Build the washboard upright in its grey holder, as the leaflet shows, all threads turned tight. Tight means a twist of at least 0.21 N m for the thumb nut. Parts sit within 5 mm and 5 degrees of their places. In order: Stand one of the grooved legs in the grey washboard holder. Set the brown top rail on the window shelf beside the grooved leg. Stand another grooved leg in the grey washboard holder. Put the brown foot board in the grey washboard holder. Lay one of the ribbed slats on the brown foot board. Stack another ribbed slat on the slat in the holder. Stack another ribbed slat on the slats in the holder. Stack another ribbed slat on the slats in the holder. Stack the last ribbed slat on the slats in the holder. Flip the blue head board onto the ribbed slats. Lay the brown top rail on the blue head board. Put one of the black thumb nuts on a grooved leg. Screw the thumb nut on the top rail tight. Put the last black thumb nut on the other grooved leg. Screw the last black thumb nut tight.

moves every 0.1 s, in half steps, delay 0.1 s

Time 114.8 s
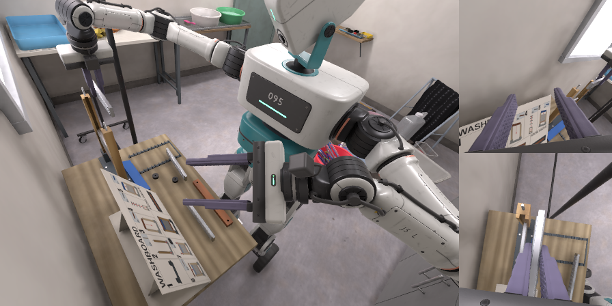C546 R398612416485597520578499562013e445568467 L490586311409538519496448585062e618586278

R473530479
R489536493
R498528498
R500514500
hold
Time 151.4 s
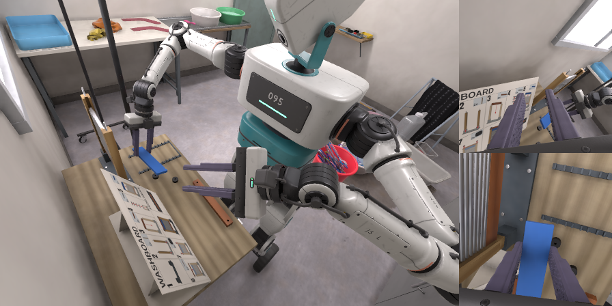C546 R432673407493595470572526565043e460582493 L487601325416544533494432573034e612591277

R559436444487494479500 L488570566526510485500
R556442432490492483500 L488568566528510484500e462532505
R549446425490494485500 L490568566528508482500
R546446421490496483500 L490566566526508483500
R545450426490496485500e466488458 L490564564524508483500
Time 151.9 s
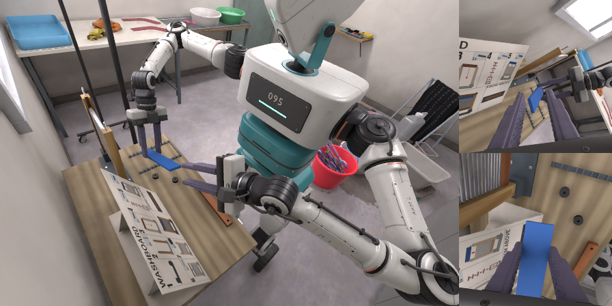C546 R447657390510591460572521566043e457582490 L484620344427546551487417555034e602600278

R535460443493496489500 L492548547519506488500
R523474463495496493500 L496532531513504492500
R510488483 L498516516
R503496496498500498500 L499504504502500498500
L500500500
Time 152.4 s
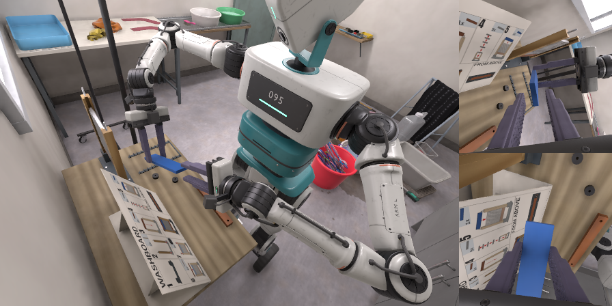C546 R454649379518588457572518567043e451580482 L482629353433544560482412544034e595608281

hold
R500500500
hold
L498502502
L493506507500500502500
L484512514
L477518523
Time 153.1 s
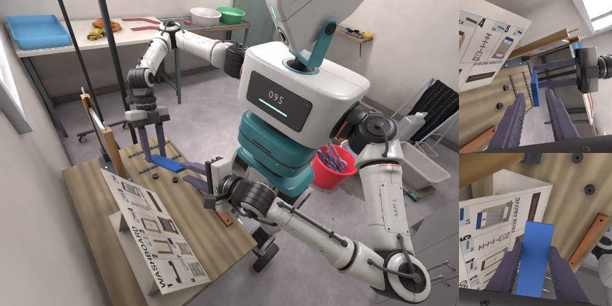C546 R454649379518588456572518567043e452580482 L482630354433544560482412544034e594608281

L475518525
L475518523500502500500
L480514519
L485510512
L491504505
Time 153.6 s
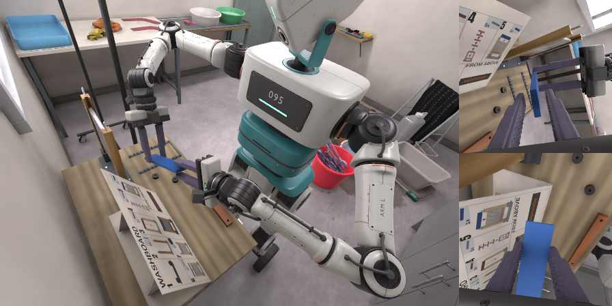C546 R454649379518588456572518567043e452580482 L476634360434544561482412544034e586612284

L496502502
hold
hold
L500498500500500500466
hold
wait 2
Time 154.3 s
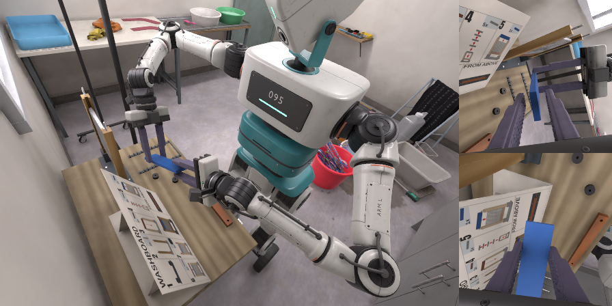C546 R454649379518588456572518567043e452580482 L474635361434544561482412544034e585612284

hold
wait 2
R500500500
R500500500500500500523
hold
hold
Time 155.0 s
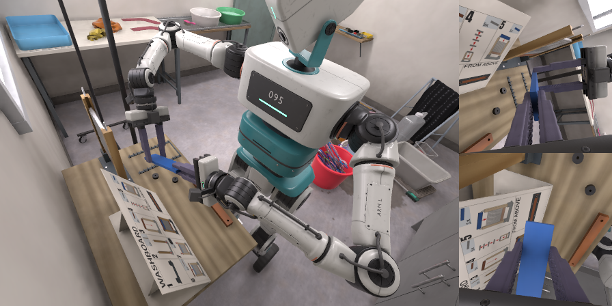C546 R454649379518588456572519567043e452580483 L474635361434544560482412544009e585612284

hold
hold
hold
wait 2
R497490504
R495476511 L500500500502498500500
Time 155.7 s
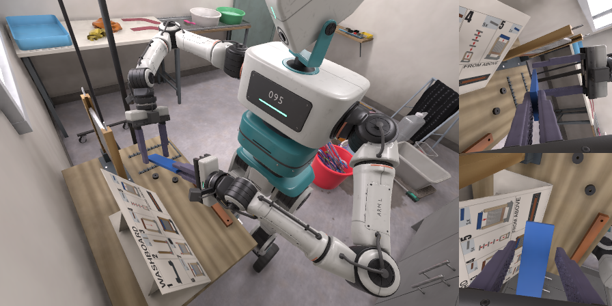C546 R454649379518588456572519567066e452580482 L474635361434544561482412544009e585612284

R494460519502500500500 L500500500507494495500
R495452521504500501468 L500500500515490488500
R501460510509502509500 L500500500527484476500
R510474497516504514500 L500500500536478467500
R515482488520506518500e472480453 L500500500540474465500
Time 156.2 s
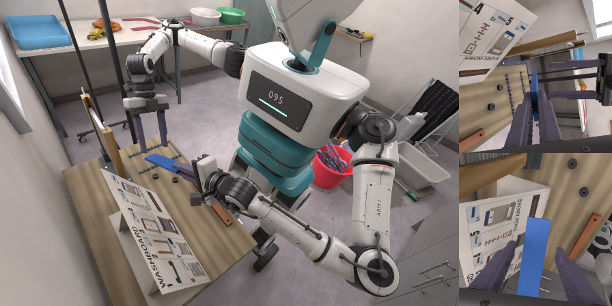C546 R453639383515590459572519567066e453578485 L474635361433544561470410532009e585613285

R516486486520506518500e469476448 L500500500540472465500
R513488488516504514500e476476453 L500498500542474464500e500504500
R509494493509502511500 L500498500542474464500
R504496498505502505500 L500500498542474462500
L502500500542474462500
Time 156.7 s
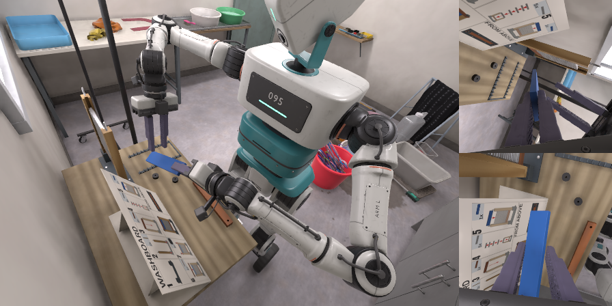C546 R456635380500596473572519567034e447573473 L474635361433543560438422487009e585615285

L500500500542472462500
L500500502540472465500
L500500502540474465500
L500500500540476467500
L500500500531480474500
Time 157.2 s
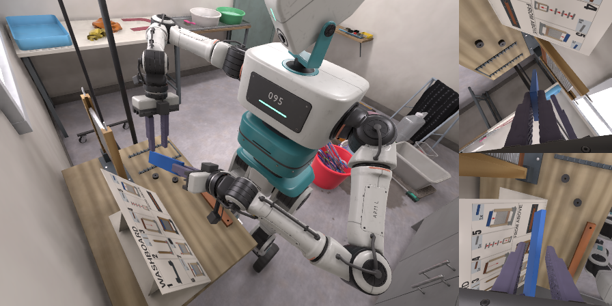C546 R456635380500596473572519566034e446573472 L474635361433544560425460446009e586618287

L500500500520486481500
hold
L500500500504498498500
hold
hold
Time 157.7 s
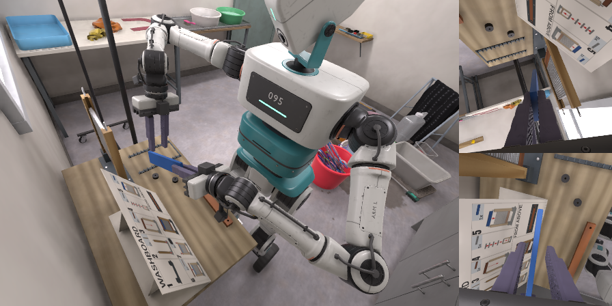C546 R456635380500596473572519566034e446573472 L474635361433544560428482433009e586619287

hold
hold
R502502500
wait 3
R500508498
R501520494500498500500
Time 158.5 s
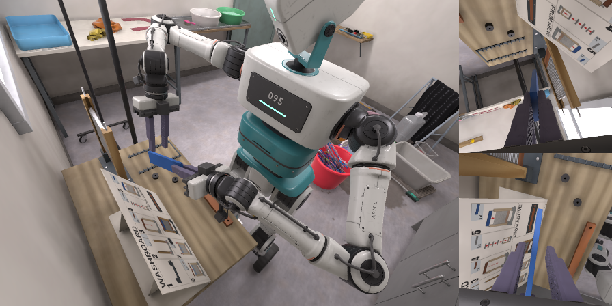C546 R457636380500596473572519566034e446573472 L474635361433544560428482433009e586619288

R501530490
R501536490
R501538490
R501534490
R499524492
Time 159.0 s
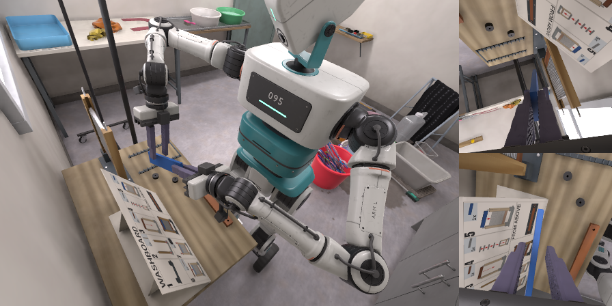C546 R457644377500596473572518567034e445575469 L474635361433544560428482433009e586619288

R499516496
R500508498500500500500
hold
hold
R500500500500500500466
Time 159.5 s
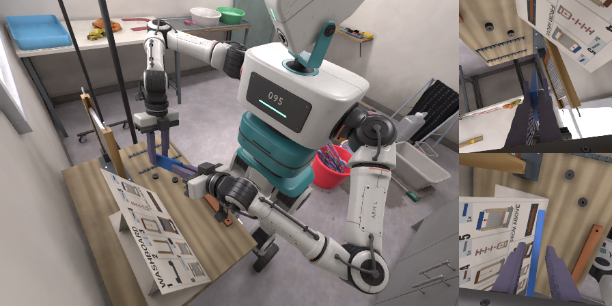C546 R457648376500596474572518567034e444576468 L474635361433544560428482433009e586619288

hold
hold
hold
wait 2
L500498500500500500523
Le499494496
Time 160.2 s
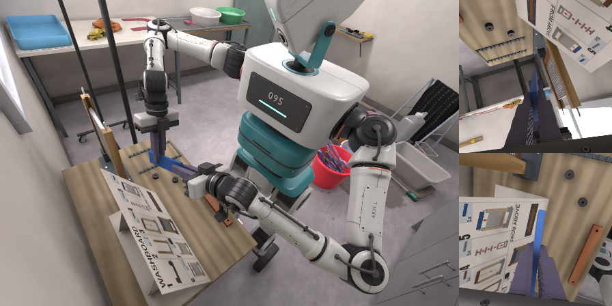C546 R457648376500596474572518567009e444576468 L474635361433544560428482433009e586619288

hold
hold
L500502500
hold
hold
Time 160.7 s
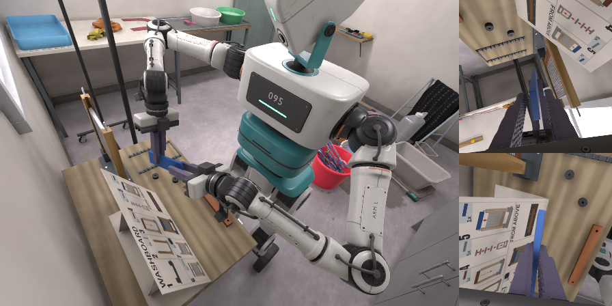C546 R457648376500596474572518567009e444576468 L474635361433544560428482433032e586619287

hold
L509494493
L520488483
L534480467498500500500
R500498502 L547476456496502499500
R494488513502500500500 L558482446487502494500
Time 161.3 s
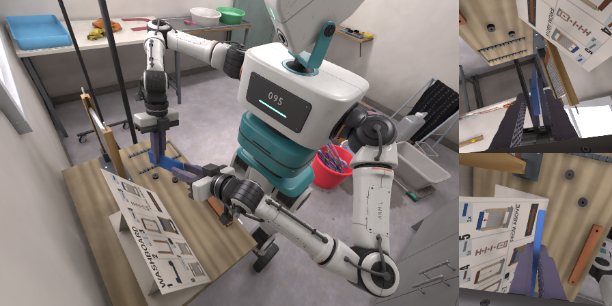C546 R457648376500596473572518567009e444576468 L479632357433544560428481433032e591617285

R483476526506500501500 L563490439481502490500
R465458545511502505500 L568496437476502487500
R453444558515504506500 L570500432474502485500
R439442562517504506500 L568500433474504485500e553446485
R429444558517504506500e510482515 L564500435474504487500
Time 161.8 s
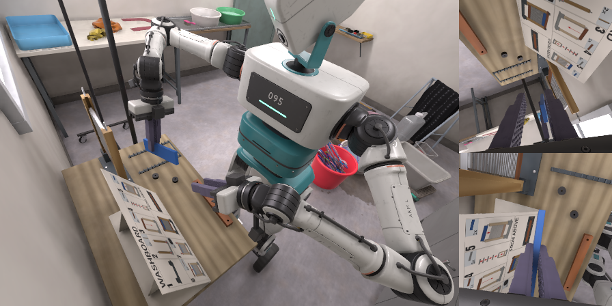C546 R450639385497598480572516567009e447574474 L496630340439560551425476438032e606605280

R420446551517504506500 L550500449480502488500
R416448549519506506500 L534498467487500492500
R415450547519504506500 L516500484
R415448547517504508500
R413448547517504508500
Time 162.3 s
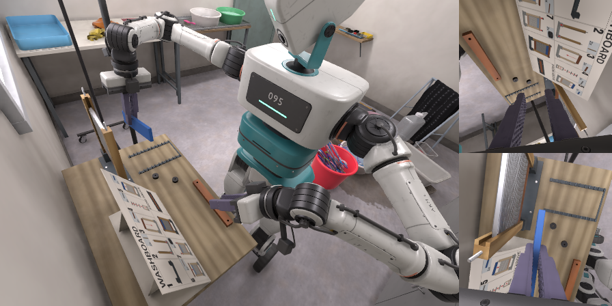C546 R429625400493600496574508566009e448571475 L508629328445572542422473443032e615597279

R413448547517504508500
R415450547517504508500e493476475
R415452541517504508500e492472469
R416466521517504508500
R421486500515504508500
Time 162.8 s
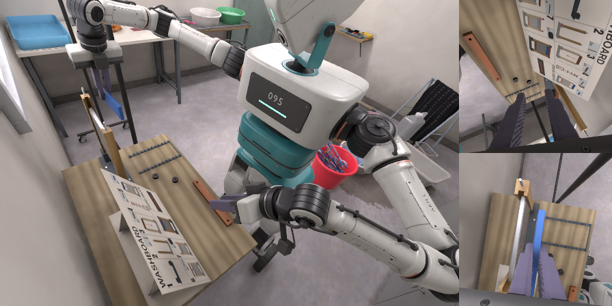C546 R406611412487599512576502564009e446565469 L508629328445572542422473443032e615597279

R444514491511502507500
R468534490507500505500
R485538494
R496528497 L502500500
R500516498
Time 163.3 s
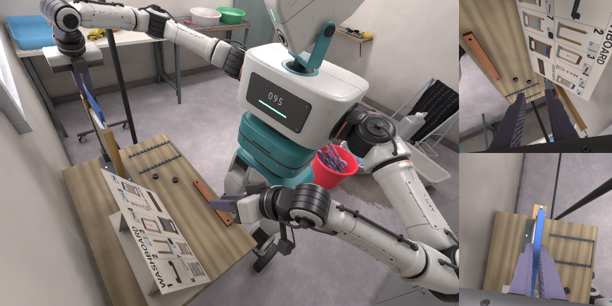C546 R394614411484597520577500563009e443564460 L508629328445572542422473443032e615597279

hold
R500500500
hold
hold
R500498502504502503500
R499498504509502507500
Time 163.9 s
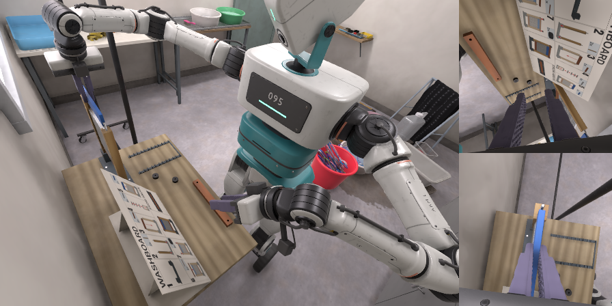C546 R393616411483596521578500563009e443565460 L508629328445572542422473443032e615597279

R498504502507502505500
R500510500
R504512498
R503508496
R503506496498500496500
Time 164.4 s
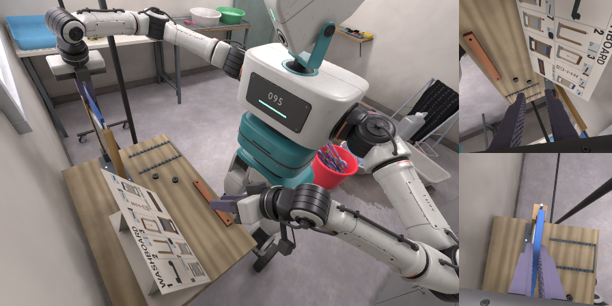C546 R394618411481595525578500562009e443566460 L508629328445572542422473443032e615597279

R502508498495500495500
R500510500493500495500
R500510500494500497500
R498510502
R498508502
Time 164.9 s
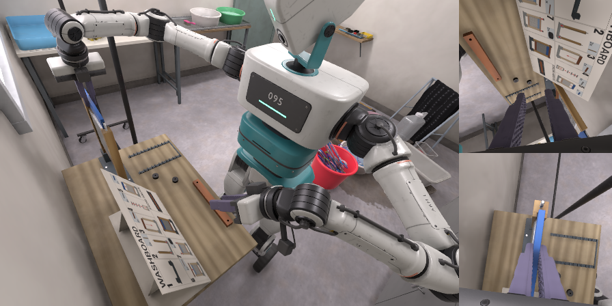C546 R394620411484597520578500562009e443567461 L508629328445572542422473443032e615597279

hold
hold
hold
R500514500
R500528500
R500536500e501504504
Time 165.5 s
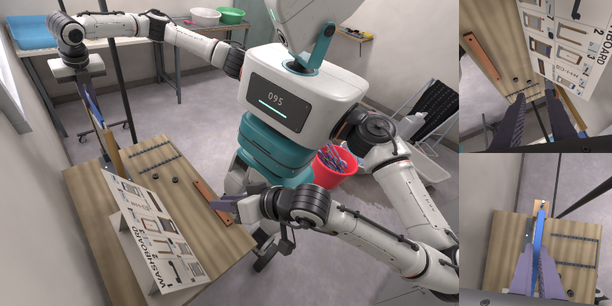C546 R394622411484597520578500562009e443568461 L508629328445572542422473443032e615597279

R500536500
R500524500 L500500500
R500514500
hold
hold
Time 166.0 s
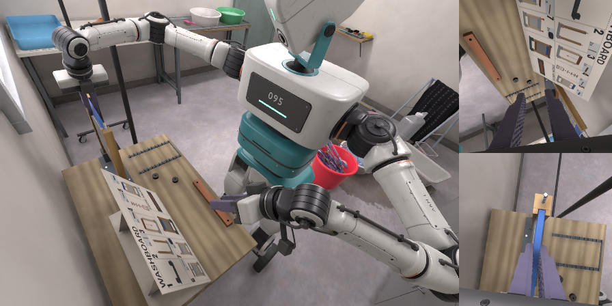C546 R394629411484597520578500562009e443569462 L508629328445572542422473443032e615597279

R500500500
hold
hold
hold
R500500500500500500515
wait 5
R500496500
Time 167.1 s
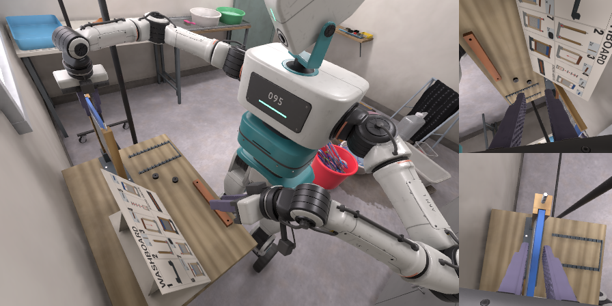C546 R394629411484597521578500562024e443569462 L508629328445572542422473443032e615597279

R500486500
R505472495500500500530
R521452491
R540440485
R562438478
